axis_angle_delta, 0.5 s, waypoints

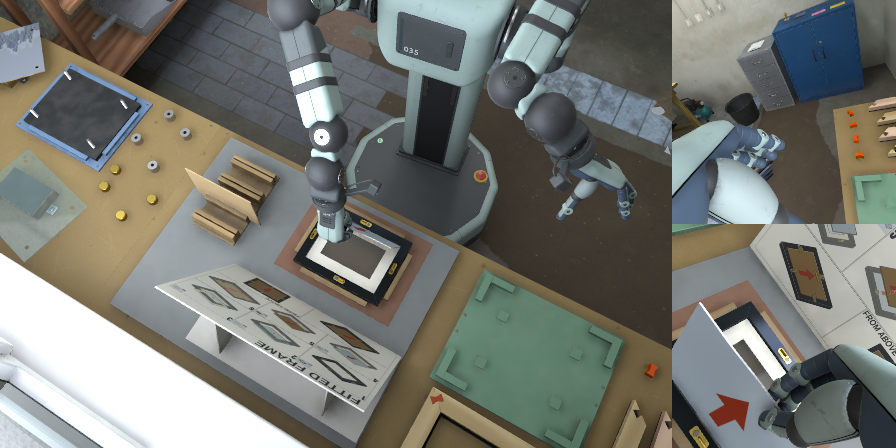R 522 -19 131, -43 11 -90, 90 9 -42, 0, tips 12 32 105, 20 46 105, 5 43 105, -8 35 49. L 439 387 383, 38 18 -91, 43 -90 0, 81, tips 13 10 103, 18 -89 104, 3 -89 105, -11 -90 102. Base. Camera 934 213 1265, -33 -21 -92, -41 91 -6

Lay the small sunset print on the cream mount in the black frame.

right position: 0.9 -0.3 -0.8; rotation: 0.04 -0.15 -0.99 2.4; gripper: 0.6; thumb: 0.0 -0.4 0.0; index: 0.0 0.4 0.0; middle: 0.0 0.5 0.0; ring: 0.0 0.0 0.0
left position: 0.0 0.0 0.0
base: 0.0 0.0 0.0
